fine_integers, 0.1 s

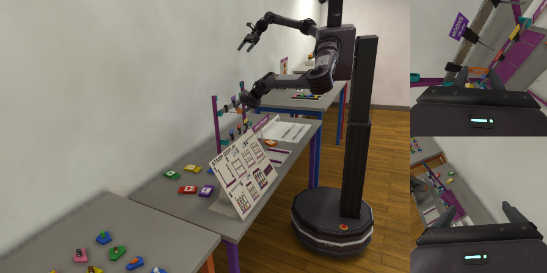R 628 -223 582, 51 54 -66, 75 -66 4, 110. L 518 265 307, 71 -24 -66, -70 -33 -63, 48. Base. Camera 39 1716 800, 41 -82 -39, -91 -40 -11
62837,-22270,58160,-23754,-10959,-10904,11000,51843,26534,30737,-20791,16284,-11213,4763,0,0,0

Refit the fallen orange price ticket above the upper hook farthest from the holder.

62805,-22273,58177,-23756,-10960,-10902,11000,52693,26877,32552,-22420,14588,-11740,4686,8,6,-3
